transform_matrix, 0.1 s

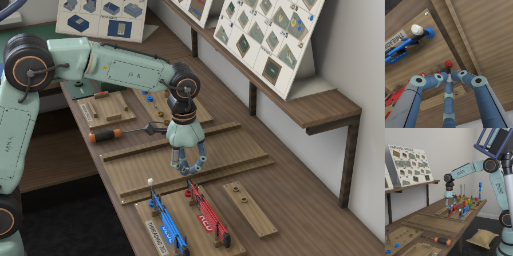R 459 -30 88, 0 -1 -100, 85 52 0, 7, tips 0 -11 145, 11 7 145, -10 6 146. Base. Camera 73 -1149 952, 29 80 -53, 93 -36 -4
matrix: -0.520 0.854 0.005 0.459 0.854 0.520 -0.013 -0.030 -0.013 -0.002 -1.000 0.088; gripper: 0.007; thumb: 0.000 -0.011 0.145; index: 0.011 0.007 0.145; middle: -0.010 0.006 0.146
base: 0.000 0.000 0.000

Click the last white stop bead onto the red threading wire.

matrix: -0.520 0.854 0.005 0.459 0.854 0.521 -0.012 -0.031 -0.013 -0.002 -1.000 0.083; gripper: 0.009; thumb: 0.000 0.007 0.134; index: -0.013 -0.007 0.128; middle: 0.014 -0.008 0.128
